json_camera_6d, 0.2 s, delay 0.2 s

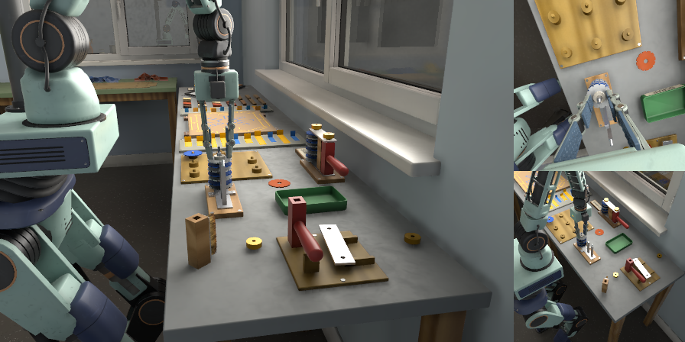R -90 -53 1007, 2 94 33, 99 -7 15, 32. Base. Camera 384, -1 -95 -33
{"arm": {"position": [-0.090, -0.053, 1.007], "rotation": [-0.167, -0.320, 0.933, 0.986, -0.070, 0.153], "gripper": 0.032}, "base": [0.000, 0.000, 0.000]}

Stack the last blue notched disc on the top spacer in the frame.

{"arm": {"position": [-0.093, -0.077, 1.004], "rotation": [-0.168, -0.320, 0.933, 0.986, -0.070, 0.153], "gripper": 0.068}, "base": [0.000, 0.000, 0.000]}
